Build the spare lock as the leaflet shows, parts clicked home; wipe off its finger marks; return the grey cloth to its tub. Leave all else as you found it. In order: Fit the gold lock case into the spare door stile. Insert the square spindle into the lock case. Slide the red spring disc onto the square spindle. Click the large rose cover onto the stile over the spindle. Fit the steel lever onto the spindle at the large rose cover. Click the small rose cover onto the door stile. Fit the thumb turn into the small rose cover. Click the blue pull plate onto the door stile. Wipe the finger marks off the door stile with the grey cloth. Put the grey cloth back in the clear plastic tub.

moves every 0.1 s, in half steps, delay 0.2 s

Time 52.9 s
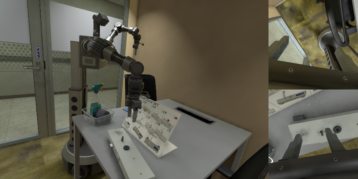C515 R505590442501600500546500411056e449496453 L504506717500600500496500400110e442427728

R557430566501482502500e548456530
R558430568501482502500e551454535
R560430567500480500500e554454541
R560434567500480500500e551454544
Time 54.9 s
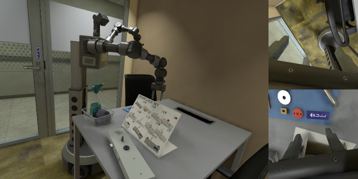C515 R553587522500600500593500463056e498492506 L504506717500600500496500400110e442427729

R458596536502488499500
R463588531502492499500
R468578528500494500500
R474556520500496500500
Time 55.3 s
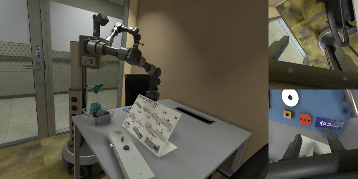C515 R544607530500600500596500474056e497504506 L504506717500600500496500400110e442427729

R482536513
R491516505
hold
R500500500
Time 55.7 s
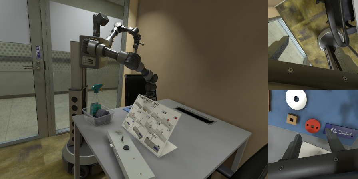C515 R540618533500600500597500476056e497512508 L504506717500600500496500400110e442427729

hold
R500502500
R500510500
R500522500
R499536498
R499544498
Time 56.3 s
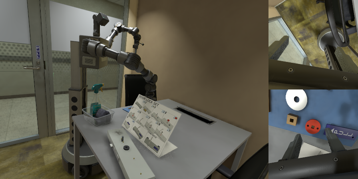C515 R540619533500600500597500476056e497513508 L504506717500600500496500400110e442427729

R498544501
R501536502
R500528500
R500520500
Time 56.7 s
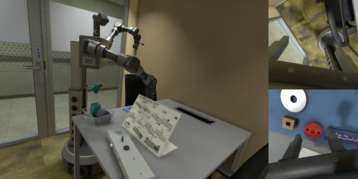C515 R540627533500600500597500476056e496519511 L504506717500600500496500400110e442427729

R498512501
hold
hold
hold
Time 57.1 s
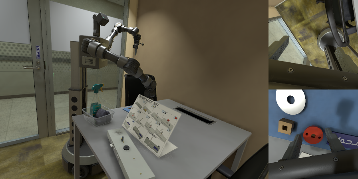C515 R539631534500600500597500476056e496523514 L504506717500600500496500400110e442427729

R502498499500502500460
R500498500500502500460
R500500500500500500460
hold
R499500498500500500490
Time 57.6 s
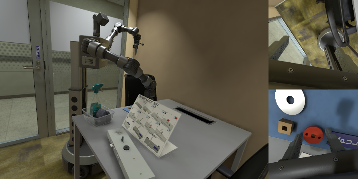C515 R540631534500600500597500475048e496523514 L504506717500600500496500400110e442427729

R499500498500500500490
R500494500500500500490
R500480500
R500462500
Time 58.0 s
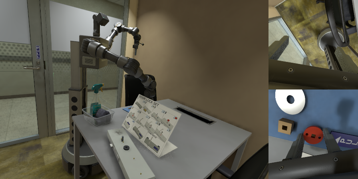C515 R539631533500600500597500476045e496523513 L504506717500600500496500400110e442427729

R500444500
R501424497
R504406491
R511394482
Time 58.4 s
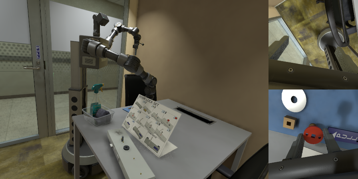C515 R540623533501600500597500476045e496517510 L504506717500600500496500400110e442427729

R519392473501502502500
R522394466500506500500
R521396465500506500500
R517396458498508501500
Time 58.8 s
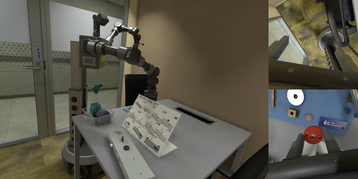C515 R542601529500600500597500475045e496503503 L504506717500600500496500400110e442427729

R508400449499508503500
R495404440500510500500
R482412434500510500500
R473422426500510500500
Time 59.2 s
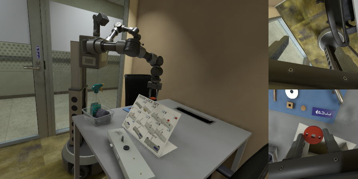C515 R545580520500600500595500469045e494489497 L504506717500600500496500400110e442427729

R465430421501508502500e456450445
R457444414501508502500e448448442
R451464408498510501500e444462440
R446490404498510501500e441488435
